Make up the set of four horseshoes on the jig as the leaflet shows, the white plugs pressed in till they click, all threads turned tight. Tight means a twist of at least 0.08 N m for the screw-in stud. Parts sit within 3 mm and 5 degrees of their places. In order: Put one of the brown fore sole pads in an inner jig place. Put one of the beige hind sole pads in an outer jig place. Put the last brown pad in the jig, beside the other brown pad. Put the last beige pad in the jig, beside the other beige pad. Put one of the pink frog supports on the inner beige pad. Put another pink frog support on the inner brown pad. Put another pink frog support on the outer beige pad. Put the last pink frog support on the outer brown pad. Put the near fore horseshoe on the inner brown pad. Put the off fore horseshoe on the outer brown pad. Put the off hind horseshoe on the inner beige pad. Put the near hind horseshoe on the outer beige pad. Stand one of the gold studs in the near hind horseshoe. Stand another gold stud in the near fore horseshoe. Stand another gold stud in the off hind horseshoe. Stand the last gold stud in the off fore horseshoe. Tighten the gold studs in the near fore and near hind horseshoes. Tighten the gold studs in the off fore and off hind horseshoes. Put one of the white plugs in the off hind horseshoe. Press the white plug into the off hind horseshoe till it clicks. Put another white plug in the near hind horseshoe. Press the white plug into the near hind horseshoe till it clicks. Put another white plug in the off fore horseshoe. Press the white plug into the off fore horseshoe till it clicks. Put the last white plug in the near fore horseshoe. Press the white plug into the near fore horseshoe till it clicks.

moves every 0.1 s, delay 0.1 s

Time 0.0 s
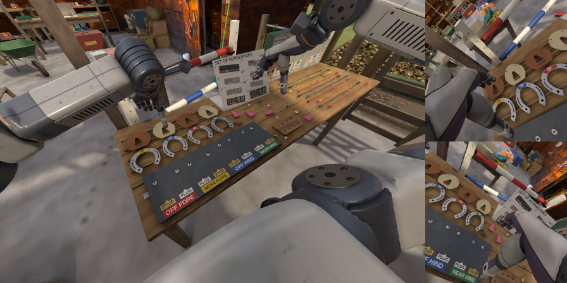C548 R547557364500600500444500583096t515488623i521606624m504606625r487607622l472604602e622529292 L454578349500600500556500417096t515512623i521394624m504394625r487393622l472396602e405547275

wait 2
Ri501500500r500489501l500498501
Ri502500500m501500500r500458494l502476507
Rm502500500r502436467l506446496
Rm502500500r503448447l507438468
Ri501500500r502475456l504461454
Rl502488462
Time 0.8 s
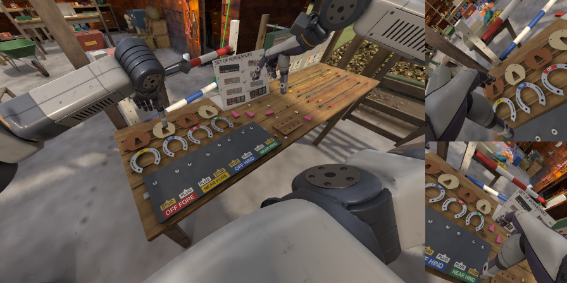C548 R547557364500600500444500583096t515488623i523606624m506606625r489543592l477551599e622529292 L454578349500600500556500417096t515512623i521394624m504394625r487393622l472396602e405547275

hold
Rr500501495l501501494
Rr500500498l500500498 L496498497500501500500
Rr500500498 L490495493500503500500
Rr500500498 L479494485500504500500
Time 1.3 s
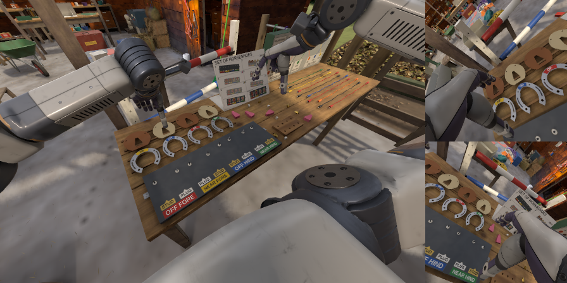C548 R547557364500600500444500583096t515488623i524605624m506606625r490539568l479539560e622529292 L453577348500600500555500416096t515512623i521394624m504394625r487393622l472396602e403547274

Rr500500498 L467495477500505500500
Rr500501499 L456498469500505500500
Rr500501499 L448500463500505500500e453505454
L444502460500505500500
L444502459500505500500
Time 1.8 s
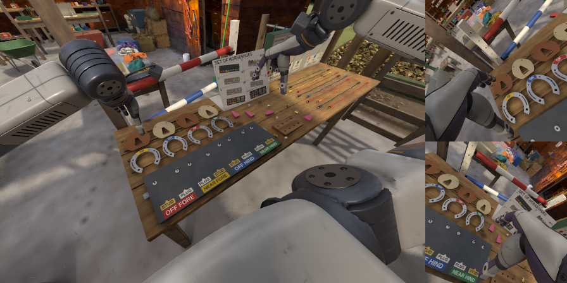C548 R547556364500600500444500583096t515488623i524605624m506606625r490540566l478539560e622529292 L435576335500600501548501412096t515512623i521394624m504394625r487393622l472396602e384549256

L444503459499505500500
L444505460499504500500
L443506460499504500500e471509434
L444507460500504500500e477507430
L444508459500504500500
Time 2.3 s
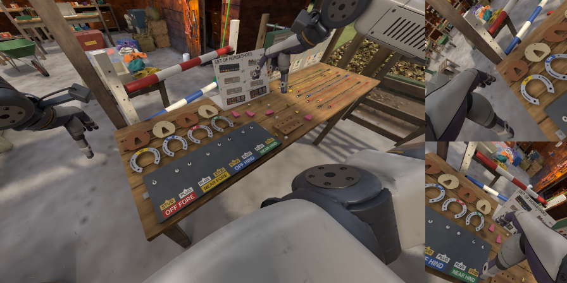C548 R547556364500600500444500583096t515488623i524605624m506606625r490540566l478539560e622529292 L410577318500600500542500409096t515512623i521394624m504394625r487393622l472396602e371553232

L444509459500504500500
L444509460499504500500
L445510461499504500500
L445512461500504500500
L444513460500504500500
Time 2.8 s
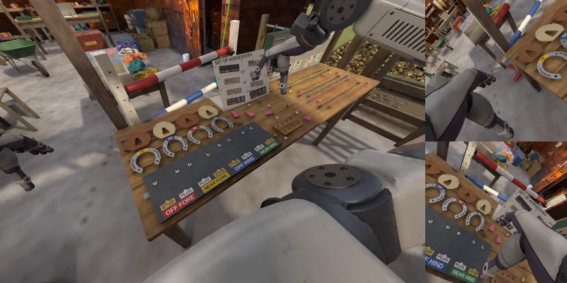C548 R547557364500600500444500583096t515488623i524605624m506606625r490540566l478539560e622529292 L381583296500600500534500406096t515512623i521394624m504394625r487393622l472396602e367558193

L446515461500505500500
L448517463500505500500
L455518468500505500500
L463518474500505500500
L475517482500504500500
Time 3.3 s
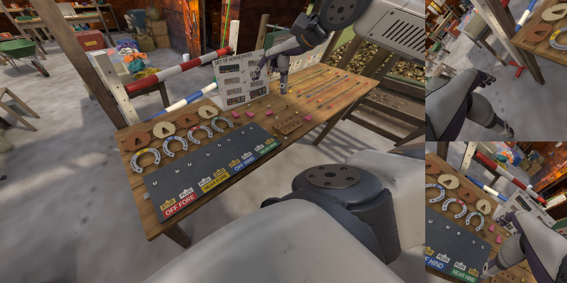C548 R547557364500600500444500583096t515488623i524605624m506606625r490540566l478539560e622529292 L356591279500600500527500404096t515512623i521394624m504394625r487393622l472396602e371557174

L486516490
L495511496500501501500
hold
L500501500
hold
